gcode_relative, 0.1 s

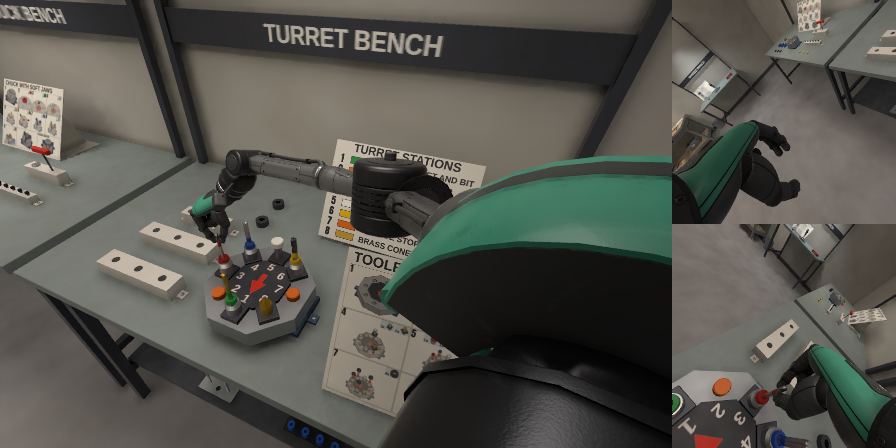R 635 -347 179, -1 -1 -100, 87 50 -1, 0, tips 15 36 124, 16 53 125, 6 46 63, -10 43 56, -22 42 51. L 455 406 448, -1 0 -100, -100 -1 1, 43, tips 15 -17 125, 24 -76 125, 6 -76 125, -10 -41 66, -22 -39 59. Base. Head -51 38. Camera 56 -67 678, 49 -61 -62, -78 -63 0

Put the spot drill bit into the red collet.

T1 G91 G1 X-0.3 Y0.2 Z-2.6
